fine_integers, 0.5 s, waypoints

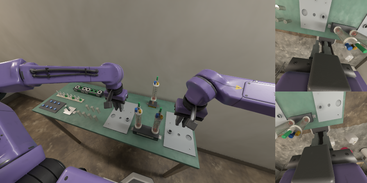R 376 -112 269, 0 1 -100, -4 -100 -1, 17. L 393 189 251, 0 0 -100, -4 -100 0, 17. Base. Camera 131 20 644, 71 19 -68, 25 -97 0
37637,-11178,26883,-31348,636,-26,1677,39344,18916,25147,-31401,687,-59,1687,0,0,0

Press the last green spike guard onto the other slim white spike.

37872,-11872,25174,-31406,633,-14,1677,39325,19003,25131,-31395,687,-64,1687,-16,0,-2
